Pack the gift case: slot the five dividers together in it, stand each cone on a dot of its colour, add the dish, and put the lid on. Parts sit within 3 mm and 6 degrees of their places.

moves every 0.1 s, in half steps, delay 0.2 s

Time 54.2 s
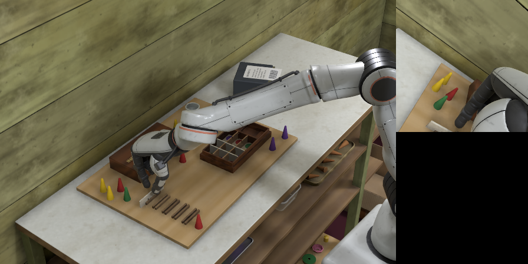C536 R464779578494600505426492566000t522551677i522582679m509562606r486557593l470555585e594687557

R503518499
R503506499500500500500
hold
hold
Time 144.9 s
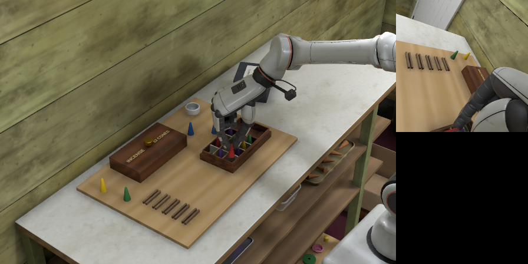C536 R517768610494600499401494485000t522554676i524577678m509564589r485561579l469560572e628681555

R501532503
R502526501
R503518499
hold
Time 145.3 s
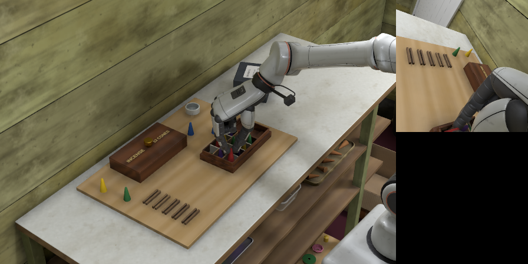C536 R517774611495600499401495485000t522554676i524577678m509564589r485561579l469560572e626681557

Rt503515495i502485495
R500500500
Rt502512496i501489496
Rt501504499i501496499
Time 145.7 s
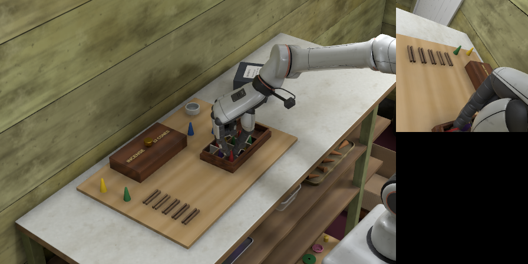C536 R517775611494600499401494485000t522554676i523577678m509564589r485561579l469560572e626681557

R502504501t500499500i501500500
Rt500499500i501501500
Rt500498500i500502499
Rt500498499i499502499
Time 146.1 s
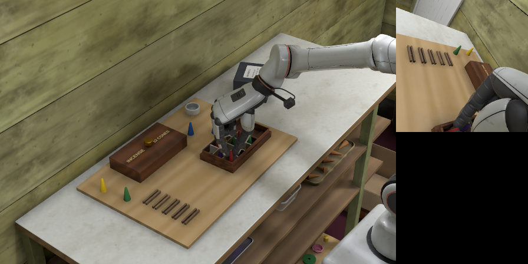C536 R517775611495600499401494485000t522552676i524579679m509564589r485561579l469560572e626681557

Rt500496500i499504500
Ri499505500m500500502r500499501l500499501
Rt500498500m500499507r501496504l501498505
R500498500t500499500i499504500m500499506r500497509l500498504
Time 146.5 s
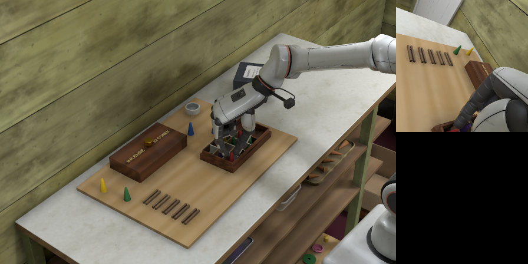C536 R517775611494600499401494485004t521548676i523582678m509564589r485561580l468560572e626681557

R500484500t500499500m499499510r500500507l501498507
R497468498m499500506r500500504l500500505
R473458490m499501505r500500503l500501504
R444458484m500500503r500500503l501500502
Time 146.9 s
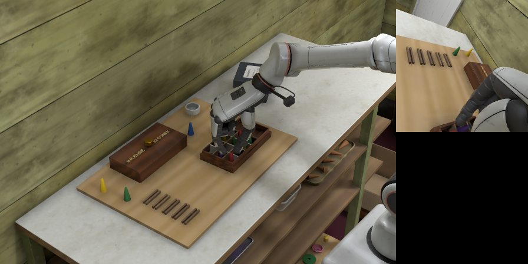C536 R516771611494600499401494485006t521547676i522587678m509562600r486558588l469557580e627681556

R421472480m500500503r500500503l501500502
R410492475m500500503r500500503
R404504474m500500503l500499502
R404508474r500499502
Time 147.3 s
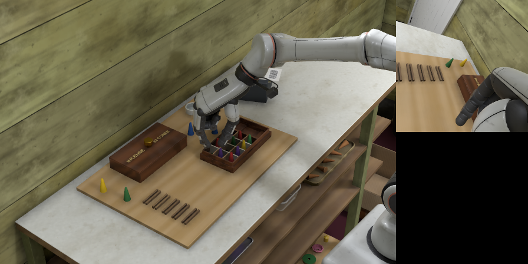C536 R500765606495600499401495485006t521547676i522587678m509562603r486558592l469557582e619682561

R404510474501498503500
R404510474l501499501
R404510474
R404508474
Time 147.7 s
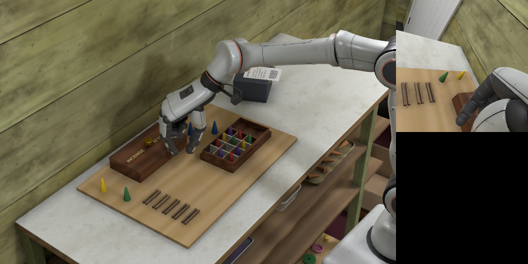C536 R478766600496600499401496484006t521547676i522587678m509562605r486557594l469556584e604685568

R404508474
R405508475
R404510474
R405508475
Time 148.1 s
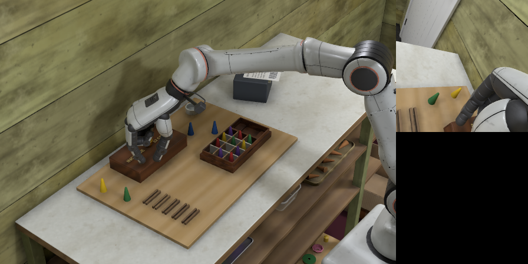C536 R454768593496600499401496484006t521547676i522587678m509562605r486557594l470555585e587691571

R410508475
R418508477
R438506483
R460504489
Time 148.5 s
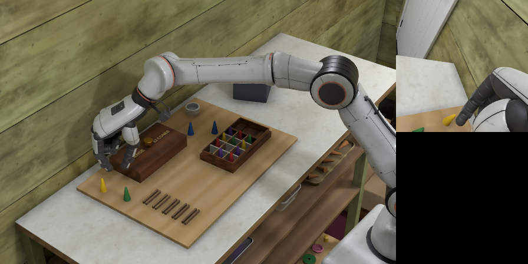C536 R436770588496600499401496484006t521547676i522587678m509562605r486557594l470555585e570702573

R483500497
hold
R502500501
R502500501
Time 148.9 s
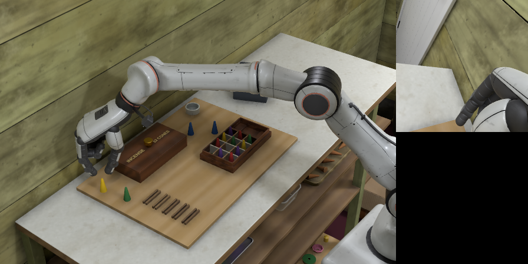C536 R431770587495600499401495484006t521547676i522587678m509562605r486557594l470555585e566706573

R502504501
R503514499
R503528499
R503534499
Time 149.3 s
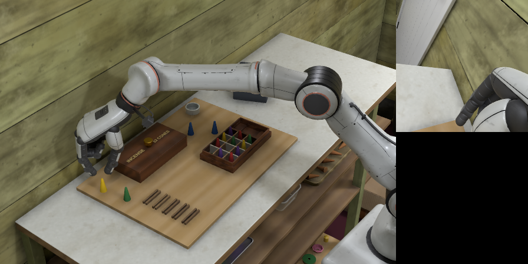C536 R430771587495600499401495484006t521547676i522587678m509562605r486557594l470555585e566706573

R502530501
R503516502
R504506500
hold
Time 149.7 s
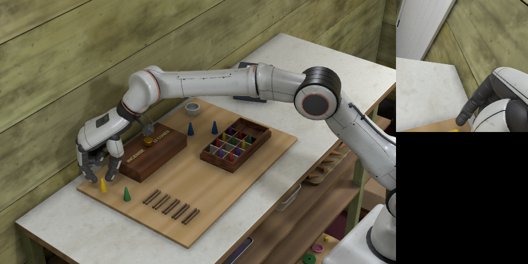C536 R430777587495600499401495484006t521547676i522587678m509562605r486557594l470555585e566707573

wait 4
R504498500
hold
hold
hold
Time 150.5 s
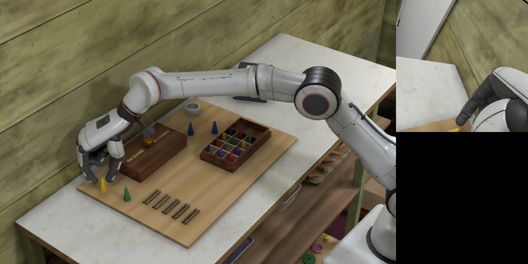C536 R430777587495600499401495484006t521547676i522587678m509562605r486557594l470555585e566706573

Rt500501500i500498500
R503502499t500504500i500496500
Ri500496500
Rt500503500i500495500
Rt500503500i501495500
R502500501t500503500i501495500
